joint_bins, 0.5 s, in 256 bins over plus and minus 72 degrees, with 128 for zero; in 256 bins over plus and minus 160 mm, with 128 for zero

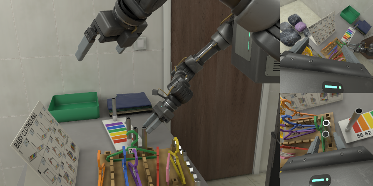R joints 46 12 -84 103 -13 -79 -94, 512 46 989, 70 22 -68, 30 -95 0, 46. L joints 94 69 -58 88 -78 16 -103, 591 451 1379, 59 -49 -64, -64 -77 0, 110. Torso joints 915. Base. Camera 442 1081 1472, 9 -95 -30, -100 -9 -3

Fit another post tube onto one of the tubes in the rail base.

131 126 122 117 132 137 130 107 128 128 128 128 128 128 128 255 128 128 128 128
